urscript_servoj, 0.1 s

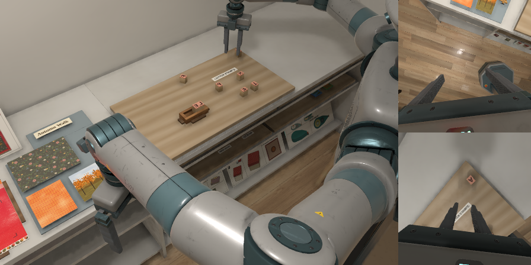R joints 80 59 -80 87 -95 92 111, 633 -460 100, 0 1 -100, -99 -12 0, 40. L joints -19 121 19 108 117 -79 26, 491 484 289, 0 0 -100, 0 -100 0, 128. Torso joints 674. Camera 182 791 996, 30 -62 -73, -90 -43 -1
servoj([1.4029, 1.0290, -1.3901, 1.5238, -1.6555, 1.5974, 1.9316]) # right
rq_move(175) # right
servoj([-0.3281, 2.1095, 0.3368, 1.8807, 2.0482, -1.3855, 0.4456]) # left
rq_move(0) # left
set_torso([0.674])

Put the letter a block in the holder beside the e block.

servoj([1.3940, 1.0861, -1.3996, 1.4074, -1.6512, 1.5655, 2.2750]) # right
servoj([-0.3295, 2.1101, 0.3368, 1.8805, 2.0477, -1.3848, 0.4457]) # left
